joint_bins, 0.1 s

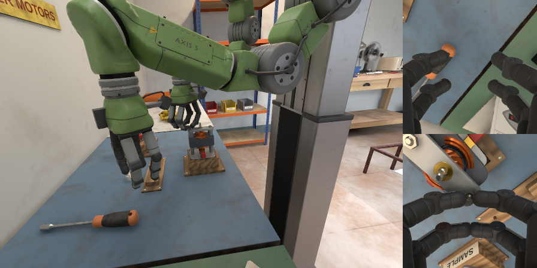R joints -41 -21 34 102 117 151 109, 310 3 962, 0 1 -100, 66 75 0, 5, tips 18 -10 130, 18 10 130, -18 6 128, -18 -6 128. L joints 13 -24 53 84 60 -147 -11, 411 273 981, 0 0 -100, -54 84 0, 45, tips 18 30 146, 18 -31 147, -18 -30 146, -18 30 147. Torso joints 847. Base. Camera 311 593 1174, -8 -93 -37, -99 11 -6

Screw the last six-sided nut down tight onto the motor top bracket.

128 129 125 131 127 130 142 0 128 127 128 128 129 128 128 129 128 128 127 128 128 128 128 128 128 128 128 90 128 128 128 128 128 128 128 128 128 128 128 128 128 128 128 128
